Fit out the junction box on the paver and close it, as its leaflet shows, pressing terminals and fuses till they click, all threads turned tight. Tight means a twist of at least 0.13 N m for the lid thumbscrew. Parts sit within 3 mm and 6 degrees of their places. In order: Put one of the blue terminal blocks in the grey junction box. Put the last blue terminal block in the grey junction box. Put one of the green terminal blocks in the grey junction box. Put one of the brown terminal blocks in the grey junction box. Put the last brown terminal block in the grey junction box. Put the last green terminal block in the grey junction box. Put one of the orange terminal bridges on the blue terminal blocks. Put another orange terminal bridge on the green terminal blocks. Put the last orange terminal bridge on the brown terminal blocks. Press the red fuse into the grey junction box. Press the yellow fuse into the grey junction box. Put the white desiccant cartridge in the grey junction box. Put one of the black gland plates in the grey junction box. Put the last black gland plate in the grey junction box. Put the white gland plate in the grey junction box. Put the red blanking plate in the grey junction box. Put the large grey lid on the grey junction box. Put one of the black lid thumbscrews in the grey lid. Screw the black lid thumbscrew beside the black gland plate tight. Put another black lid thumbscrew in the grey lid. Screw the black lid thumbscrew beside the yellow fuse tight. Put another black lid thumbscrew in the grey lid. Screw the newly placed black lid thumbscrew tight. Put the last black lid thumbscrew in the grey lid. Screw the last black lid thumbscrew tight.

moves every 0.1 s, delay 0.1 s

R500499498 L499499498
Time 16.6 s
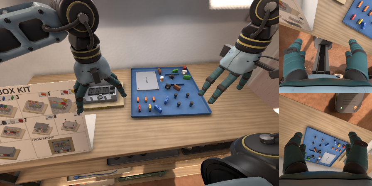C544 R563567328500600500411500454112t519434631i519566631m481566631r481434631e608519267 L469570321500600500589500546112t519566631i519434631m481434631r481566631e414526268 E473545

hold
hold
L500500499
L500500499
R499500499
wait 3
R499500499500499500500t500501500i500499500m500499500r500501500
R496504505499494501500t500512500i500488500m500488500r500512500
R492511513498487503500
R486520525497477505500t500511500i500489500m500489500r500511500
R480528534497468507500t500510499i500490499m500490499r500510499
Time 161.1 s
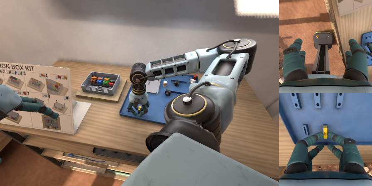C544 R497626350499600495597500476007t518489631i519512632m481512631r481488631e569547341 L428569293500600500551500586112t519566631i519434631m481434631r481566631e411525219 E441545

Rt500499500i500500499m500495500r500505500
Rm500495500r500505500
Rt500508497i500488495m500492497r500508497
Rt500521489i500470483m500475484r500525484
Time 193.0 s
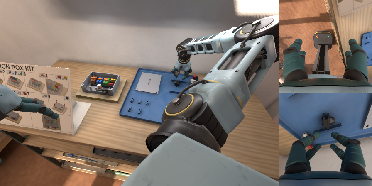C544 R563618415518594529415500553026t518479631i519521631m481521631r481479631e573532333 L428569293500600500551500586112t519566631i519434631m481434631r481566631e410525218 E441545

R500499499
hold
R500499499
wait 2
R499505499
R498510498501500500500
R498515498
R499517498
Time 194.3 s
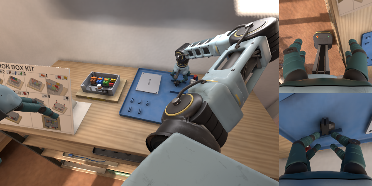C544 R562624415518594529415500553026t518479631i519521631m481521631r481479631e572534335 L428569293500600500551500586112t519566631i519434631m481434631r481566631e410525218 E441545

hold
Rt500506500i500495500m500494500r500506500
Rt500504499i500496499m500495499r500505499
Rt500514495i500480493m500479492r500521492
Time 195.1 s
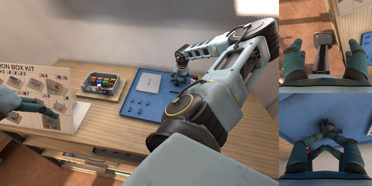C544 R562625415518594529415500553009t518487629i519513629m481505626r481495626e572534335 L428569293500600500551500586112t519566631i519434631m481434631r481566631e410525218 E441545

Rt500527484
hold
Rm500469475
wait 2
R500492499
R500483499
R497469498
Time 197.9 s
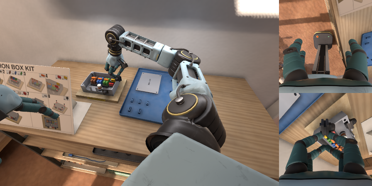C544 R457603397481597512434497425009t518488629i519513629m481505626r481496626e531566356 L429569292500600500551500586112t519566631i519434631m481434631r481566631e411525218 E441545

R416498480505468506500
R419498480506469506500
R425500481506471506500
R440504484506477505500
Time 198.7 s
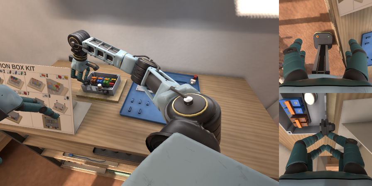C544 R418605388468594506480499402009t518488629i519513629m481505626r481496626e504569352 L429569293500600500551500586112t519566631i519434631m481434631r481566631e411525219 E441545

R500502499501500501500
hold
hold
hold
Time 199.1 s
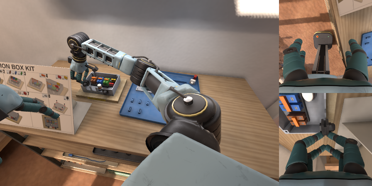C544 R417606388467594506481500402009t518488629i519513629m481505626r481496626e503570352 L429569293500600500551500586112t519566631i519434631m481434631r481566631e411525219 E441545

hold
hold
hold
R502499498
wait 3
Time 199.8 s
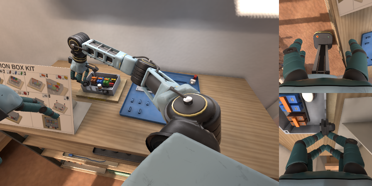C544 R417606388466594506481500402009t518488629i519513629m481505626r481496626e504570352 L429569293500600500551500586112t519566631i519434631m481434631r481566631e411525219 E441545

hold
R501500499500501500500
R501501499499503499500
R501503499498504499500
R500504499
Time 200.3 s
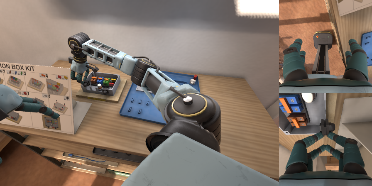C544 R417606388467594506480499402009t518488629i519513629m481505626r481496626e504570352 L429569293500600500551500586112t519566631i519434631m481434631r481566631e411525219 E441545

R500505499
R501504498
R501504498
R501503498
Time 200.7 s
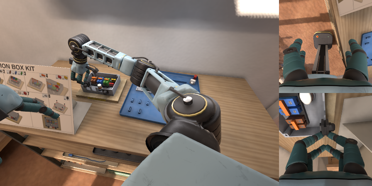C544 R417608388468594506477498403009t518488629i519513629m481505626r481496626e503571352 L429569293500600500551500586112t519566631i519434631m481434631r481566631e411525219 E441545

R501504498
R501505498
R501506499
R501507499
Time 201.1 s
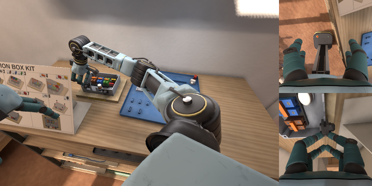C544 R417610388467594506477498403009t518488629i519513629m481505626r481496626e504571352 L429569293500600500551500586112t519566631i519434631m481434631r481566631e411525219 E441545

R501507499
R501508498
R501508498
R501508498
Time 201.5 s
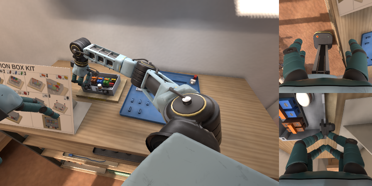C544 R417612388467594506477498403009t518488629i519513629m481505626r481496626e504572352 L429569293500600500551500586112t519566631i519434631m481434631r481566631e411525219 E441545

R501507499t501526485i499460468
R502507498
R502505498
R502503498
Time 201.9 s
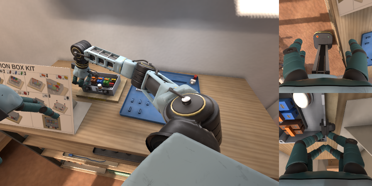C544 R417615388467594506478498403009t519488629i519513629m481505626r481496626e504573351 L429569293500600500551500586112t519566631i519434631m481434631r481566631e411525219 E441545

hold
hold
hold
R501499498
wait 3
Rt500517493i500472484m500479487r500521487
Rt500503499i500495498m500496498r500504498
Rt500498500i500502500m500502500r500498500
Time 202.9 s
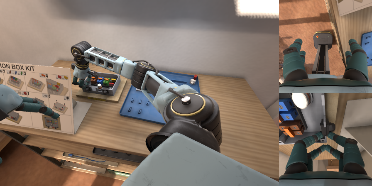C544 R417616388467594506478498403009t519487629i519513629m481505626r481495627e504573351 L429569293500600500551500586112t519566631i519434631m481434631r481566631e411525219 E441545

Rt500498500i500502500m500503500r500497500
hold
hold
R502495499t500498500i500502500m500502500r500498500
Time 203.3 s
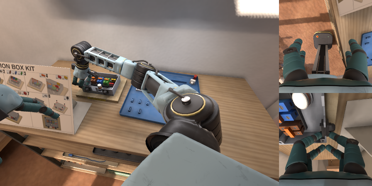C544 R417615388468594506477498403014t519485629i519515629m481508627r481492627e504573351 L429569293500600500551500586112t519566631i519434631m481434631r481566631e411525219 E441545

R504487499
R513479501t500497500i500503500
R532476503500501500500m500506502r500494502
R553479507500503500500t500498501i500503501m500508503r500491503
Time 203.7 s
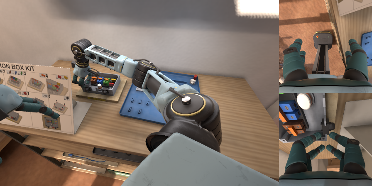C544 R420611388467594506477498403020t519482629i519518629m481510627r481490627e507572353 L429569293500600500551500586112t519566631i519434631m481434631r481566631e411525219 E441545

R570487509500503500500t500498501m500509503r500490503
R580493510500504500500t500498502i500503502m500507503
R584497511500504499500t500498501i500502501m500505502r500495502
R585498510499504499500r500497501
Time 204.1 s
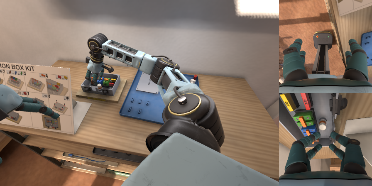C544 R439608391467594508474499404024t519480631i519520631m481519630r481481630e523571355 L429569293500600500551500586112t519566631i519434631m481434631r481566631e411525219 E441545

R585498510499503499500m500502501
R586498510499503499500
R586498511500503499500m500501500r500499500
R586498511500504499500
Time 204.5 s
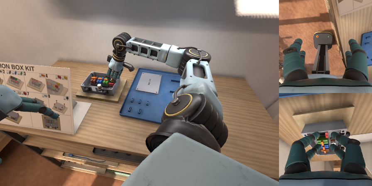C544 R468608396468594509470499405026t519479631i519521631m481521631r481479631e552555352 L429569292500600500551500586112t519566631i519434631m481434631r481566631e411525218 E441545

R586497512500504499500e544438469
R586497512500505500500
R587497512500505500500
R588498512500505500500
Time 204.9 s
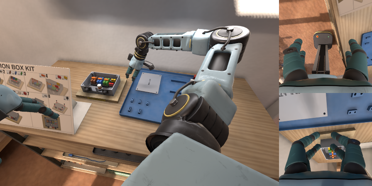C544 R490608400468594511466499406026t519479631i519521631m481521631r481479631e562541345 L428569293500600500551500586112t519566631i519434631m481434631r481566631e411525219 E441545

R587499512500504500500
R587499512500504499500
R586499511500504499500
R586498511500504499500
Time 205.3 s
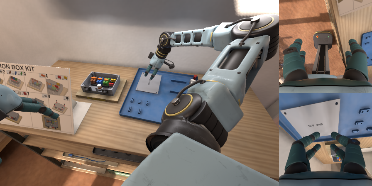C544 R516608404468594512462499407026t519479631i519521631m481521631r481478631e570532336 L428569293500600500551500586112t519566631i519434631m481434631r481566631e410525219 E441545

R585498511500504500500e516505484
R586499511500504500500e514509487
R585500511501504499500e511512492
R586500511501504499500e508515497
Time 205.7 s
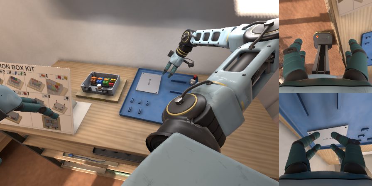C544 R546608409469594514458499409026t519479631i519521631m481521631r481478631e576533329 L428570293500600500551500586112t519566631i519434631m481434631r481566631e410525219 E441545

R585500511501504499500
R583503511501505499500
R579511510
R567519508500504499500
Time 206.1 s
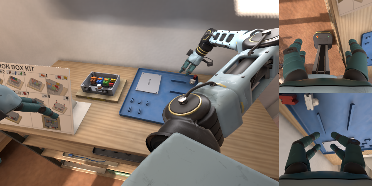C544 R568608412469594515454499411026t519479631i519521631m481521631r481478631e578537329 L428569293500600500551500586112t519566631i519434631m481434631r481566631e410525219 E441545

R548525506500503499500
R528525504
R513519501
R505511500
